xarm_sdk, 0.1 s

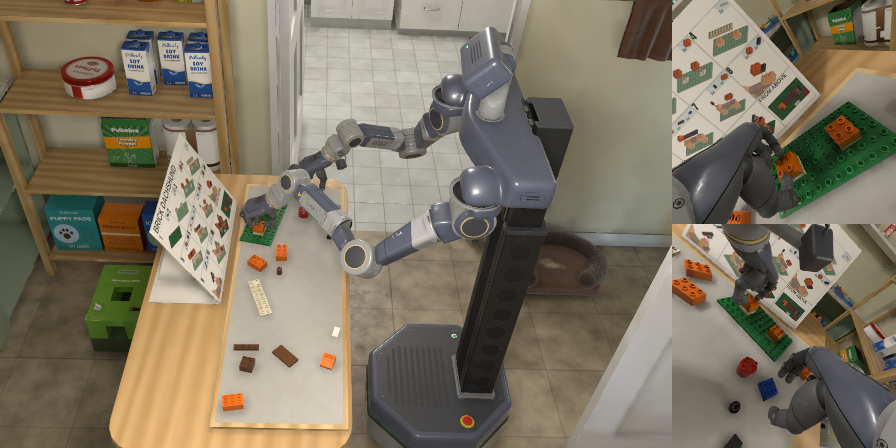R 480 -206 918, 1 0 -100, 100 4 1, 42, tips 15 18 124, 23 76 126, 6 75 125, -10 40 66, -21 39 60. L 625 -54 899, 0 0 -100, -98 21 0, 16, tips 17 -25 107, 17 -68 108, 7 -45 63, -10 -43 56, -22 -41 51. Base. Camera 439 1408 2253, -2 -74 -67, -100 -1 4
right.set_servo_cartesian([479.9, -206.4, 917.5, 179.6, -0.2, 92.1])
right.set_gripper_position(374)
right.move_thumb(14.6, 17.9, 124.4)
right.move_index(23.4, 75.5, 125.6)
right.move_middle(6.0, 74.8, 125.0)
right.move_ring(-9.9, 40.1, 66.2)
right.move_little(-21.0, 38.8, 59.7)
left.set_servo_cartesian([625.2, -54.0, 898.5, 180.0, -0.1, -102.1])
left.set_gripper_position(141)
left.move_thumb(16.7, -25.5, 106.8)
left.move_index(17.1, -67.5, 107.9)
left.move_middle(6.6, -45.2, 62.8)
left.move_ring(-10.1, -43.4, 55.9)
left.move_little(-21.8, -41.4, 51.1)
base.move(0.0, 0.0, 0.0)

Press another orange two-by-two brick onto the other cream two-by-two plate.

right.set_servo_cartesian([480.1, -206.3, 917.4, 179.6, -0.1, 92.1])
right.set_gripper_position(376)
right.move_thumb(14.7, 17.2, 124.6)
right.move_middle(6.0, 75.2, 124.9)
right.move_little(-20.6, 38.8, 59.8)
left.set_servo_cartesian([625.2, -54.6, 897.0, 179.9, -0.1, -102.1])
left.set_gripper_position(5)
left.move_thumb(17.3, -29.9, 104.5)
left.move_index(17.7, -61.8, 105.4)
left.move_middle(6.6, -44.4, 62.5)
left.move_ring(-10.2, -43.7, 55.6)
left.move_little(-21.1, -40.5, 52.0)
